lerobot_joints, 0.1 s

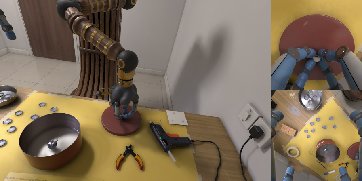R joints 29 107 -87 74 105 -97 -43, 790 -140 379, 0 0 -100, 0 100 0, 195, tips 0 -110 179, 109 0 179, 0 109 179, -109 0 179. L joints -35 85 104 92 -84 -76 14, 720 339 36, 0 0 -100, -30 -95 0, 15, tips 0 17 178, 17 0 179, 0 -18 179, -18 0 179. Torso joints 252. Camera 1242 381 559, -82 1 -58, -8 99 13
{"right_j1.pos": 28.6, "right_j2.pos": 106.9, "right_j3.pos": -86.9, "right_j4.pos": 73.9, "right_j5.pos": 105.3, "right_j6.pos": -97.3, "right_j7.pos": -43.2, "right_grip.pos": 100, "right_thumb_x.pos": 0.0, "right_thumb_y.pos": -109.6, "right_thumb_z.pos": 178.9, "right_index_x.pos": 109.4, "right_index_y.pos": 0.0, "right_index_z.pos": 179.0, "right_middle_x.pos": 0.0, "right_middle_y.pos": 109.4, "right_middle_z.pos": 179.0, "right_ring_x.pos": -109.4, "right_ring_y.pos": 0.0, "right_ring_z.pos": 179.0, "left_j1.pos": -34.8, "left_j2.pos": 85.1, "left_j3.pos": 103.6, "left_j4.pos": 91.8, "left_j5.pos": -84.2, "left_j6.pos": -76.3, "left_j7.pos": 14.1, "left_grip.pos": 8, "left_thumb_x.pos": 0.0, "left_thumb_y.pos": 17.4, "left_thumb_z.pos": 178.2, "left_index_x.pos": 17.1, "left_index_y.pos": 0.1, "left_index_z.pos": 178.8, "left_middle_x.pos": 0.0, "left_middle_y.pos": -17.6, "left_middle_z.pos": 178.6, "left_ring_x.pos": -18.0, "left_ring_y.pos": 0.0, "left_ring_z.pos": 178.8, "t1.pos": 252.5}

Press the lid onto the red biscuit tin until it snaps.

{"right_j1.pos": 28.6, "right_j2.pos": 106.9, "right_j3.pos": -86.9, "right_j4.pos": 74.0, "right_j5.pos": 105.3, "right_j6.pos": -97.3, "right_j7.pos": -43.1, "right_grip.pos": 100, "right_thumb_x.pos": 0.0, "right_thumb_y.pos": -109.6, "right_thumb_z.pos": 178.9, "right_index_x.pos": 109.4, "right_index_y.pos": 0.0, "right_index_z.pos": 179.0, "right_middle_x.pos": 0.0, "right_middle_y.pos": 109.4, "right_middle_z.pos": 179.0, "right_ring_x.pos": -109.4, "right_ring_y.pos": 0.0, "right_ring_z.pos": 179.0, "left_j1.pos": -35.2, "left_j2.pos": 86.0, "left_j3.pos": 102.5, "left_j4.pos": 92.2, "left_j5.pos": -85.0, "left_j6.pos": -77.4, "left_j7.pos": 14.4, "left_grip.pos": 0, "left_thumb_x.pos": 0.0, "left_thumb_y.pos": 5.3, "left_thumb_z.pos": 170.9, "left_index_x.pos": -3.5, "left_index_y.pos": 0.3, "left_index_z.pos": 166.7, "left_middle_x.pos": 0.0, "left_middle_y.pos": 3.0, "left_middle_z.pos": 166.4, "left_ring_x.pos": 2.7, "left_ring_y.pos": 0.2, "left_ring_z.pos": 166.7, "t1.pos": 252.5}
